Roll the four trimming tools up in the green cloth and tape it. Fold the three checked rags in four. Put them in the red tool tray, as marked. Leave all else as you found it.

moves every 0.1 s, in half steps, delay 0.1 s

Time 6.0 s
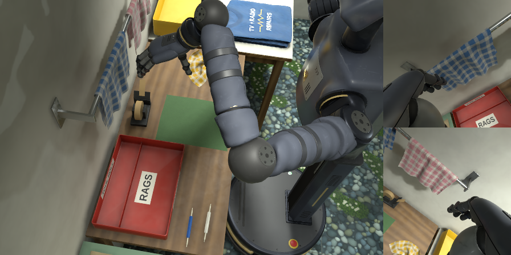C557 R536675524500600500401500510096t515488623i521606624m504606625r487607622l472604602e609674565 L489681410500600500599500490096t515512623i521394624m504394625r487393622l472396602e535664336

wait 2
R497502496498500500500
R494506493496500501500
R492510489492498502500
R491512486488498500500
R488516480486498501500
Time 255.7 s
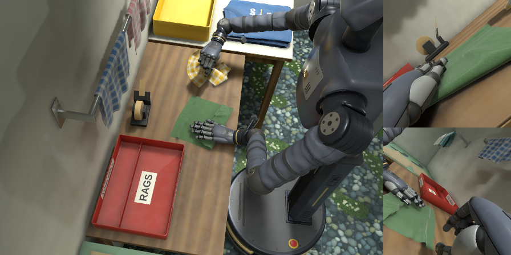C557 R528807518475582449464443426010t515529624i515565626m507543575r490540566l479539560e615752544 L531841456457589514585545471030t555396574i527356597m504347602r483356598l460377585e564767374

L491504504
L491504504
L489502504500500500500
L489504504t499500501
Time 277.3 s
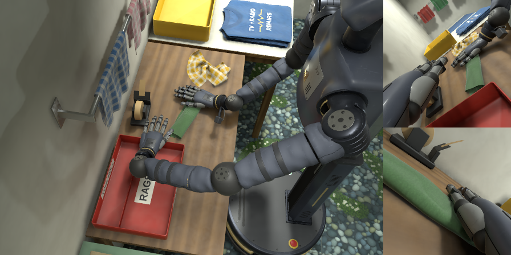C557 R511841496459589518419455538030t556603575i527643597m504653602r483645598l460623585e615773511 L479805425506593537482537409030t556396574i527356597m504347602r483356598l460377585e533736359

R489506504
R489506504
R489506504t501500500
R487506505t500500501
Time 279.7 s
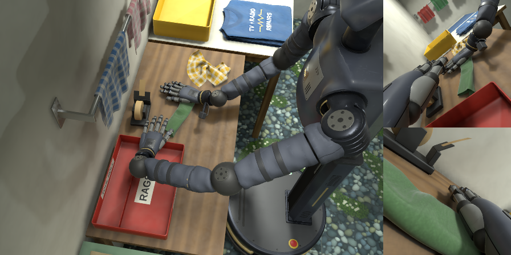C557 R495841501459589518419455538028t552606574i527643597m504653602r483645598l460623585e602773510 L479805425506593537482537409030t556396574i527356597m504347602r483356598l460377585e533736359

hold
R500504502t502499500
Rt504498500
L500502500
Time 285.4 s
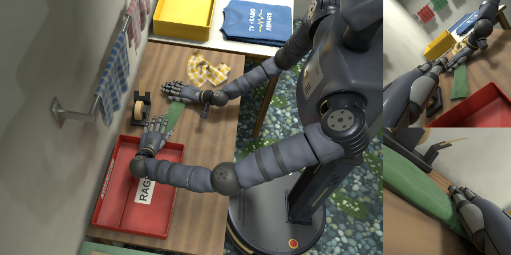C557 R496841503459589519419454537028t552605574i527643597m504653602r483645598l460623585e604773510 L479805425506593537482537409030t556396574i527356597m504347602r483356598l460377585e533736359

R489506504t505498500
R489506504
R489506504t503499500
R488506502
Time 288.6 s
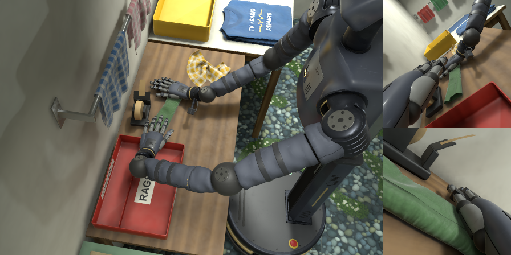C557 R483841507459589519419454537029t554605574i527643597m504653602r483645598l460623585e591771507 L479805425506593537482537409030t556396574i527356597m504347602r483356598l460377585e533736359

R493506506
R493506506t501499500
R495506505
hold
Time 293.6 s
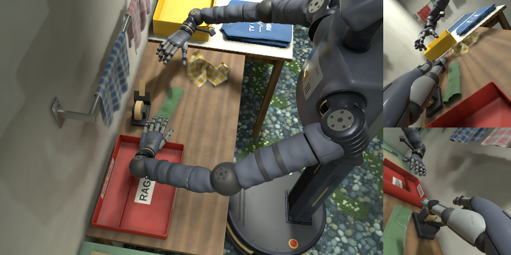C557 R489795522467581452455442432027t574552608i518620617m504568616r489580618l468587603e584743545 L479805425506593537482537409030t556396574i527356597m504347602r483356598l460377585e533736359

Rt463471502r501492471l507486468
Rt487487497r501499493l504499490
Rt493494498r500500497l501500495
Rl501501497
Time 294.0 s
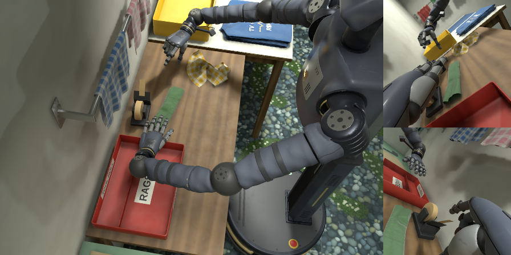C557 R489795522467581452455442432068t519492624i516606623m506544575r490540569l478538563e584743545 L479805425506593537482537409030t556396574i527356597m504347602r483356598l460377585e533736359

Rr500500498
Rt499499500r500500499
hold
hold
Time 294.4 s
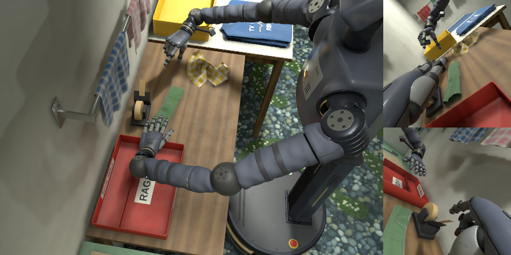C557 R489795522467581452455442432072t516488623i516605623m506544575r490540566l479539560e584743545 L479805425506593537482537409030t556396574i527356597m504347602r483356598l460377585e533736359

hold
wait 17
L500498500
hold
Re506502511 Le500506488
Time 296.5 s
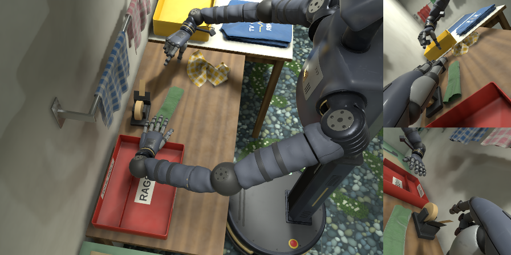C557 R489795522467581452455442432072t515488623i516605623m506544575r490540566l479539560e584743545 L479805425506593537482537409030t556396574i527356597m504347602r483356598l460377585e533736359

R500498500e509508516 Le498512480
Re511516516 Le497516476
R500496500e511518514 Le497516476
Re511522516 Le497518476
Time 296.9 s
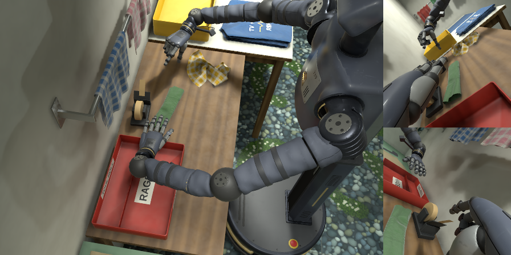C557 R489795522467581452455442432072t515488623i516605623m506544575r490540566l479539560e585745547 L479805425506593536482537409030t556396574i527356597m504347602r483356598l460377585e532738356

Re511522516 L500498500e497520476
Re511524516 Le497522476
Re509524516 Le498522478
Re509524514 Le498522478
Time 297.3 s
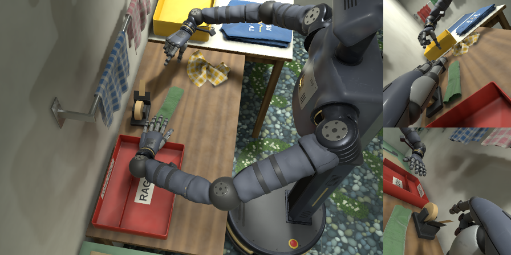C557 R489795522467581452455442432072t515488623i516605623m506544575r490540566l479539560e588751551 L479805425506593536482537409030t556396574i527356597m504347602r483356598l460377585e532743349

Re509524514 Le498522480
Re507526513 Le498522482
Re507524513 Le497522484
Re504522511 Le497518486
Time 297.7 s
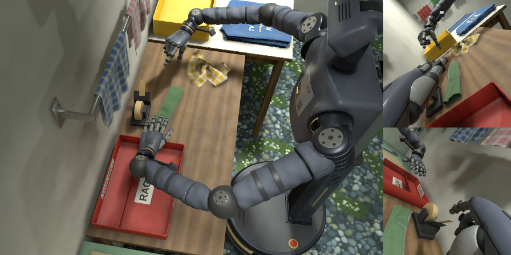C557 R489795522467581452455442432072t515488623i516605623m506544575r490540566l479539560e589755554 L479805425506593537482537409030t556396574i527356597m504347602r483356598l460377585e531747346

Re504518509 Le498516490
R500500500e503514505 L500500500e498514492
R500502500e501512504 Le499512494
Re500510502 L502502500
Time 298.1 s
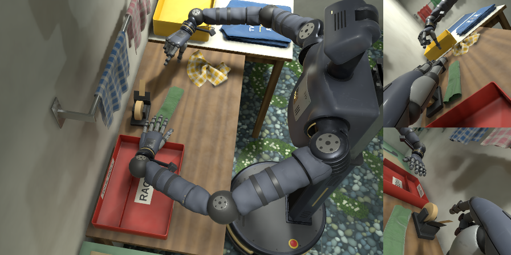C557 R489795522467581452455442432072t515488623i516605623m506544575r490540566l479539560e590760556 L479805425506593537482537409030t556396574i527356597m504347602r483356598l460377585e531751343

hold
hold
L500500500
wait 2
L504500499 B502500500
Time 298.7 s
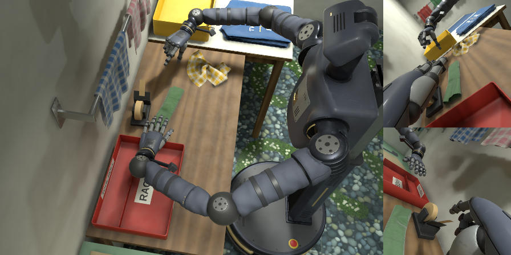C557 R489795522467581452455442432072t515488623i516605623m506544575r490540566l479539560e590760556 L479805425506593537482537409030t556396574i527356597m504347602r483356598l460377585e531751343

L508500498 B504500500
L512502498 B506500500
L514502499 B507500500
L518500498 B509500500
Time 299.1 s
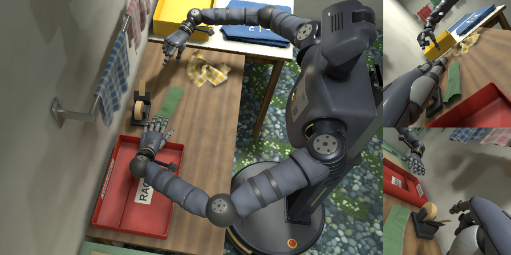C557 R487795523467581452455442432072t515488623i516605623m506544575r490540566l479539560e589760556 L479805425506593537482537409030t556396574i527356597m504347602r483356598l460377585e530751342

L522500498 B511500500
L526502497 B513500500
L528502496 B514500500
L530500496 B515500500
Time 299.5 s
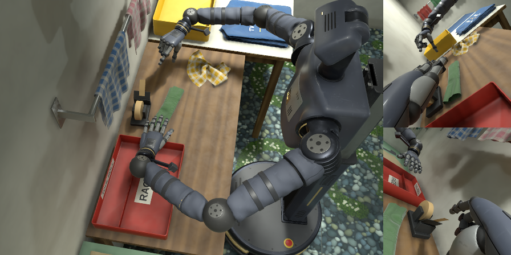C557 R483795523467581452455442432072t515488623i516605623m506544575r490540566l479539560e585760557 L479805425506593536482537409030t556396574i527356597m504347602r483356598l460377585e527751338

L530500496 B516500500
L532500498 B516500500
L532500498 B516500500
L534500495 B516500500
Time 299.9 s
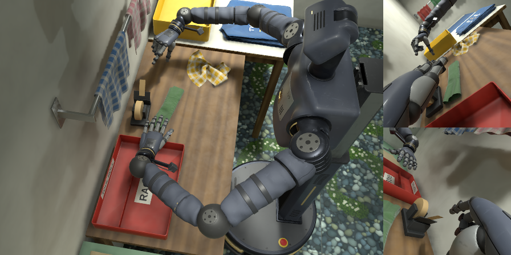C557 R476795524467581452455442432072t515488623i516605623m506544575r490540566l479539560e578760557 L479805425506593537482537409030t556396574i527356597m504347602r483356598l460377585e524751334

L532500496 B516500500
L532500496 B516500500
L530500498 B515500500
L528500496 B514500500
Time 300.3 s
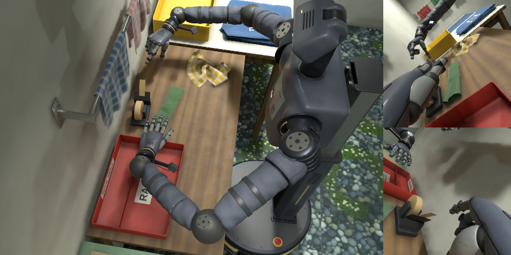C557 R469795524467581452455442432072t515488623i516605623m506544575r490540566l479539560e571760558 L479805425506593537482537409030t556396574i527356597m504347602r483356598l460377585e520751330

L524500497 B513500499
L522498498 B511500499
L518500498 B509500500
L516500499 B507500500
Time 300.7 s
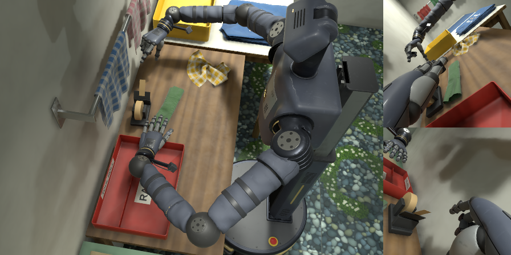C557 R464795525467581452455442432072t515488623i516605623m506544575r490540566l479539560e566760559 L479805425506593537482537409030t556396574i527356597m504347602r483356598l460377585e516750327

L514500497 B506500500
L508500498 B504500500
L504500499
hold
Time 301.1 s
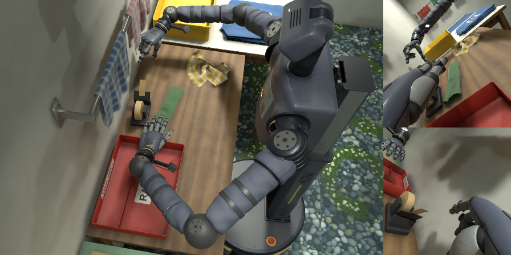C557 R462795525467581452455442432072t515488623i516605623m506544575r490540566l479539560e563760559 L479805425507593537482537409030t556396574i527356597m504347602r483356598l460377585e515750326

hold
hold
hold
hold
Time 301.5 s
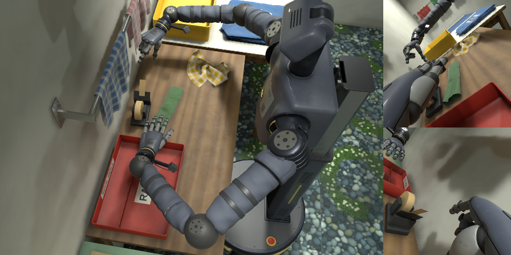C557 R462795525467581452455442432072t515488623i516605623m506544575r490540566l479539560e563760559 L479805425506593537482537409030t556396574i527356597m504347602r483356598l460377585e515750326

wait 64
Li500501500
Lt501504504i500505506m500513512r500503504
Lt498510511i501516514m500561525r501531520l500510509
Lt491517516i502522518m501603498r505585514l508554519
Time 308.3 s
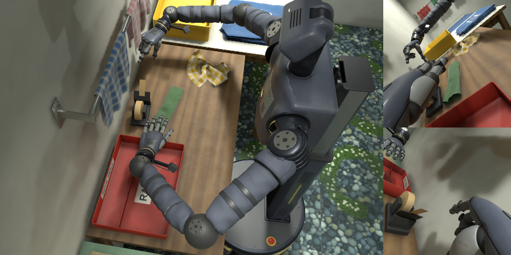C557 R462795525467581452455442432072t515488623i516605623m506544575r490540566l479539560e563760559 L479805425506593537482537409028t556397575i527358598m504350605r483356598l460377585e515750326

Lt481520515i502521515m501594454r507600470l516582492
Lt480514510i501514508m498548440r506568443l515568460
Lt487508504i500510505m500509462l512528455
Lt496503501i500508503m501500487l504504477
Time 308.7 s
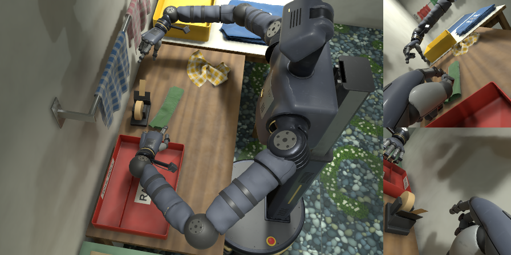C557 R462795525467581452455442432072t515488623i516605623m506544575r490540566l479539560e563760559 L479805425507593537482537409000t535418595i529384619m505460571r490463572l477463570e515750326

Lt500503500i500505502m500500496r500500494l501500494
Lt500502501r500499495l501500496
Rt500501501i500499501 Lt500502500
R500498498500498500500
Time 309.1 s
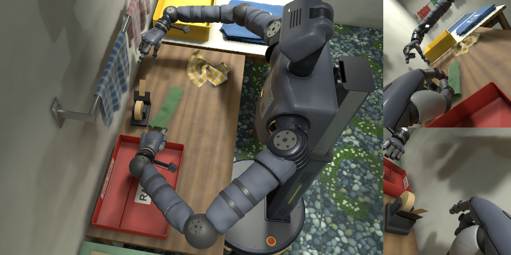C557 R462795525467581452455442432072t515488623i516605623m506544575r490540566l479539560e563760559 L479805425506593537482537409000t534421595i529390621m505460564r490463561l478463557e515750326

R499498494500496500500t500504501i500496501 L500500502t499500499
R498496488498492500500 L501500504498498500500
R494494483498488500500t499506501 L502500508498496500500
R494492479498486500500t499504501i499496501 L502498512498496500500
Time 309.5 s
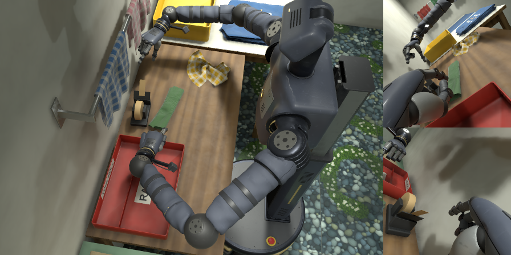C557 R462794524468581451457441431066t515491624i516602625m506544575r490540566l479539560e562761558 L479805426506593536483537409000t533422594i529390621m505460564r490462559l478463555e515750326

R493494475498484500500t500510502i500489502m500500498r500501499l500500499 L503498514498494500500
R493494475498482500500t500504500i499493501m500500499r500501500l501500500 L504498518498494500500
R493494475498482500500t500506499 L504500520498494500500
R493496477498482500500t500505499i500499499m500500501r500500501 L504500522498496498500
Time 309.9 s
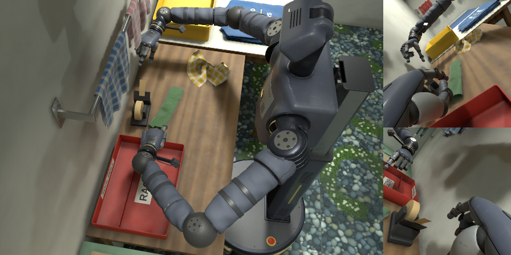C557 R460793518475580446467440427053t515500625i515593626m506544573r490541566l479539559e553762554 L480805429504594535487535407000t532422594i529390621m505460564r490462559l478463555e513748327

R494498479498482500500i500495499 L503498524496496499500
R494498479496482501500t500504500i500491500 L503498526496494501500
R496498478496482501500t500507500i500494500 L503500526498494500500
R496500480498482500500t500509500i500495500 L506500527498496500500
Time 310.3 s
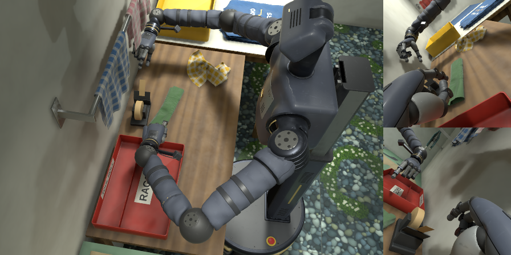C557 R459792514481579442476439425046t515505625i515588625m506544574r490540566l479539560e548762550 L480805434504594533490533406000t532422594i529390621m505460564r490462559l478463555e511747330

R496500480498484500500t500506500i500493500 L506500529498496500500
R496500480498486500500t500503500i500495500 L504500532496494501500
R496500482498488500500t500506500i500495500 L505502534496492501500
R499502484500490500500t500503500i500495500 L505504536496490501500
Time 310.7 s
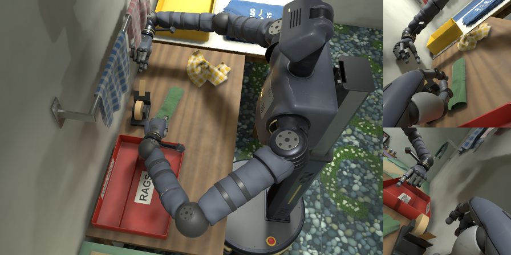C557 R459792510488578438485437424034t515512625i515580626m506544574r490540566l479539560e541762546 L481805440502595531493531405000t532422594i529390621m505460564r490462559l478463555e508745334

R499506484500494500500t500505500i500495500 L506510540498490500500
R499510484500494500500i500495500 L507514544498490500500
R499512486t500504500i500494500 L508518547496490499500
R498510488500496500500t500504500i500495500 L507518545496490499500
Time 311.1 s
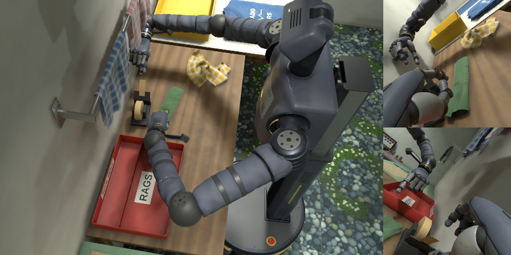C557 R458794506492577437490437423026t515518625i515574626m506544574r490540566l479539560e537762542 L482808449500596528501528404000t532422594i529390621m505460564r490462559l478463555e501741343

R500510490498496500500t500504500i500496500 L504518542496490501500
R500508492498496500500t500505500 L504512530
R499506496500498500500t500505499i500494499r500500499 L504506518498496500500
Rt500502500i500499500r500500499 L501504506
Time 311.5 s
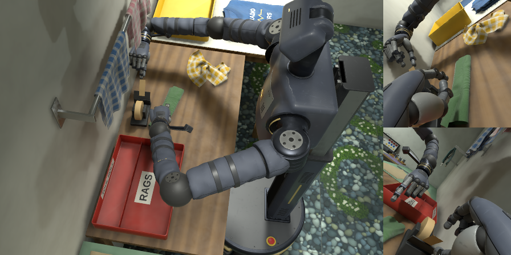C557 R458796504493577436492436424018t515523625i515569626m506544574r490540566l479539560e535763540 L483811457499597526506526404000t532422594i529390621m505460564r490462559l478463555e497734352

Rr500499500
Rr500500501
hold
hold
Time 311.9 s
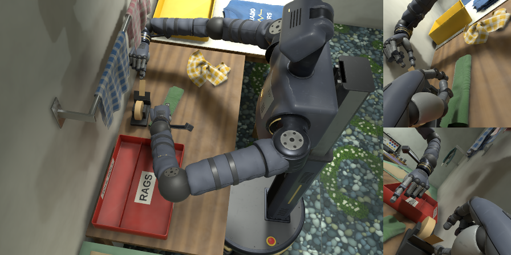C557 R458796504494577437492436423017t515524625i515569626m506544574r490540567l479539560e535763540 L483811457498597526507526404000t532422594i529390621m505460564r490462559l478463555e497734353

R501504496t500502500i500499500
R500512490r500500499
R500516488t500506499i500494499m500500499l500500499
R500516488t500502500i500498500m501500500l499500500
R500514488t500506499i500494499m500500499l500500499
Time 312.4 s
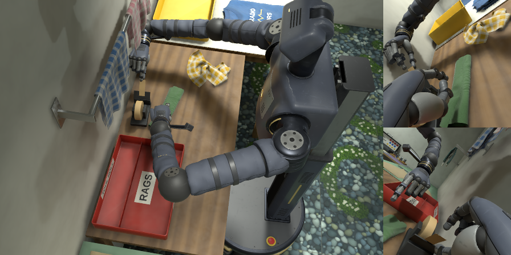C557 R458798502494577437492436423012t515528624i516565625m506544574r490540566l479539559e535764539 L483811457499597526507526404000t532422594i529390621m505460564r490462559l478463555e497734353

R500514490t500499500i500501500m500500501l500500501
R501508494t500499500
hold
Ri499501500
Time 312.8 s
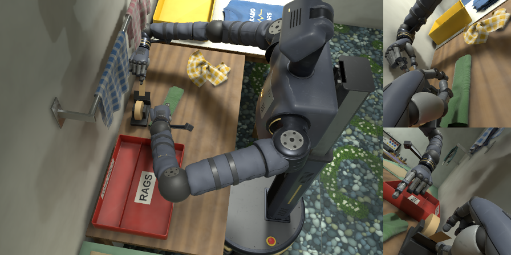C557 R458801500494577437492436423010t515529624i516565625m506543574r490540566l479539560e535765538 L483811457499597526507526404000t532422594i529390621m505460564r490462559l478463555e497734353

hold
Rt500504500i500497500
Ri500496500
Rt500504500i500496500
Rm500500499l500500499
Rt500507498i501493498m500500498r500500499l501500498
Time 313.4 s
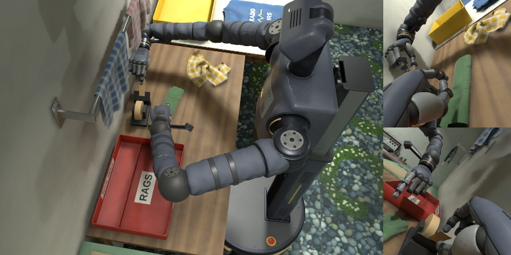C557 R458801500494577437492436423005t515532624i515562625m506544575r490540566l478539560e535765538 L483811457499597526507526404000t532422594i529390621m505460564r490462559l478463555e497734353

Rt500502499i500498499m500500499r500500501l501500500
Rt501506498i501494498m500500498r500500498l500500499
Rt500500501i500500501m500500501r500500501l500500501
hold
Rt500499502i500501502
Rt500502501i500498501
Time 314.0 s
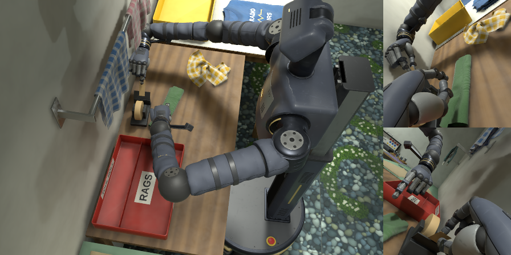C557 R458801500493577437492436423000t515536624i516558625m506543574r490540566l479539560e535765538 L483811457499597526507526404000t532422594i529390621m505460564r490462559l478463555e497734353

Rt500504500i500496500
Rt500505500i501494500
Rt500505500i501495500
Rt500506498i501493498m500500499r500500499l500500499
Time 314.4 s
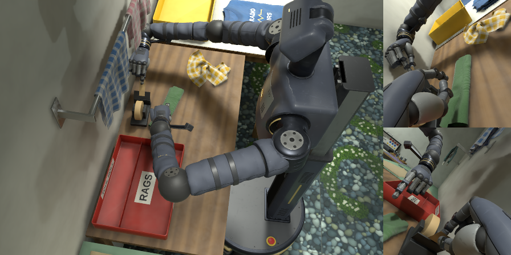C557 R458801500493577437492436423000t515540625i516554626m506544574r490540566l479539560e535765538 L483811457499597526507526404000t532422594i529390621m505460564r490462559l478463555e497734353

Rt501515495i502485494m500500497r500500497l500500497
Rt501520492i503480491l501500497
Ri504480492m500500497r500500497
Rm500500497r500500497l501501497
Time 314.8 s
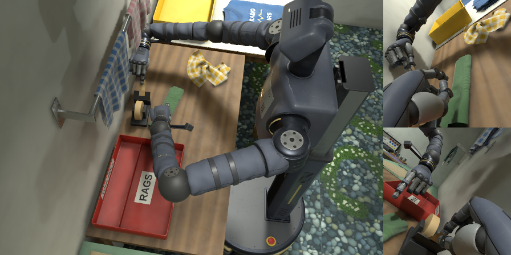C557 R458801500493577437492436423000t516541625i517554626m506544571r490540563l479539557e535765538 L483811457499597526507526404000t532422594i529390621m505460564r490462559l478463555e497734353

Rm500500497r500500497
Rm500500497r500500497l500500498
R500500500m500500497r500500497l500500498
Rm500500497l500500498
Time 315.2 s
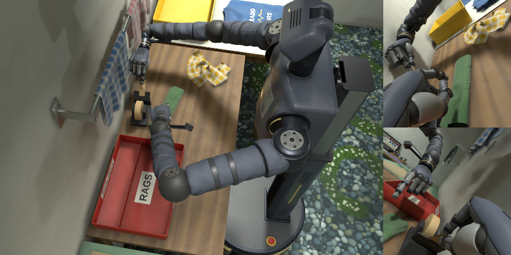C557 R458801500494577437492436423000t514541625i516553626m507544568r490540560l479540554e535765538 L483811457499597526507526404000t532422594i529390621m505460564r490462559l478463555e497734353

Rm500500497r500501498l500501498
R500498498m500500497
R499498496m500501498r500501499l500501499
R499496494r499501499l500501499
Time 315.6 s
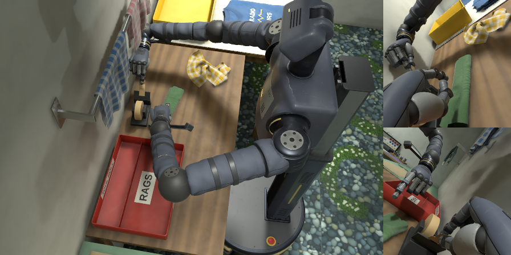C557 R458801500494577437492436423000t514541625i516553626m507544564r490541558l479541552e535765538 L483811457499597526507526404000t532422594i529390621m505460564r490462559l478463555e497734353

R500494490m500501499
R500492488r500501499e503496505
R499492486r500501499e501496506
R499490486r500502499
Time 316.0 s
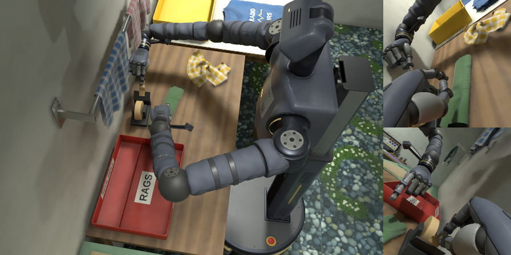C557 R458799497494577437492436423000t514541625i516552626m507545563r490542556l478542551e535764538 L483811457498597526507526404000t532422594i529390621m505460564r490462559l478463555e497734353

R499492484
R497490486
R499490486
R500488488
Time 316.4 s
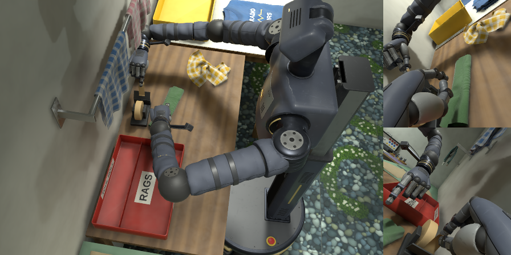C557 R457798495494577437492437423000t514541625i516553626m507545562r490543556l478542551e535765539 L483811457499597526507526404000t532422594i529390621m505460564r490462559l478463555e497734353

R500488490
R498486492
R498486492
R499484494
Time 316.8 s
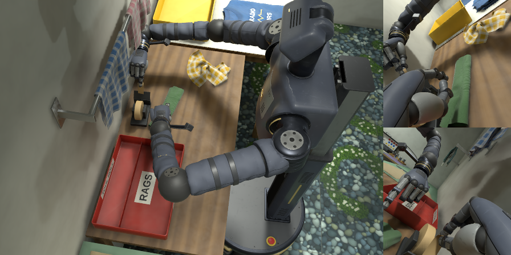C557 R457795492494577437492436423000t514541625i516552626m507545562r490543556l478542551e536765539 L483811457499597526507526404000t532422594i529390621m505460564r490462559l478463555e497734353

R501482496
R501482496
R500486498
R500490498
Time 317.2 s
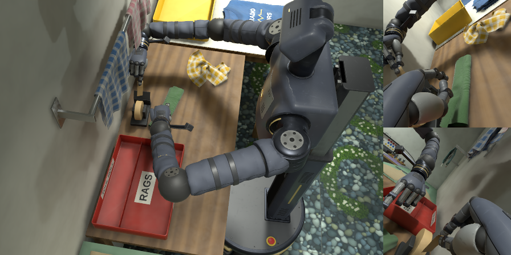C557 R457792492493577437492436423000t514541625i516552626m507545562r490543556l478542551e536764540 L483811457498597526507526404000t532422594i529390621m505460564r490462559l478463555e497734353

R500494500
hold
hold
hold
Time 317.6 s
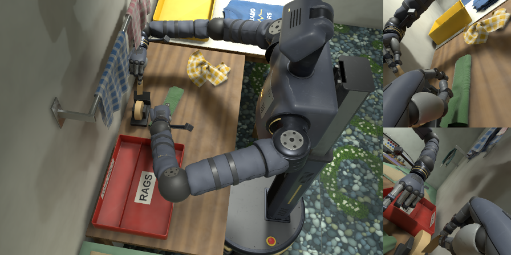C557 R457791492493577437492436423000t514541625i516552626m507545562r490543556l478542551e536764540 L483811457499597526507526404000t532422594i529390621m505460564r490462559l478463555e497734353

hold
hold
hold
hold
